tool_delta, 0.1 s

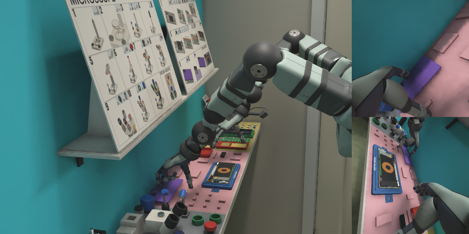R 162 529 1402, -4 100 2, -92 -3 -38, 81, tips 12 -22 97, 17 100 98, 3 101 99, -11 102 95. L -27 559 1161, 0 100 0, 95 0 -30, 81, tips 13 7 104, 19 -86 105, 5 -86 105, -9 -34 55. Base. Camera 591, -1 28 96, 100 5 0

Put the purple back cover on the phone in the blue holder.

R489496499500500517500t500500500i500501499m500500500r500500500 L500500500t500500500i500500500m500500500r500500500 B500500500
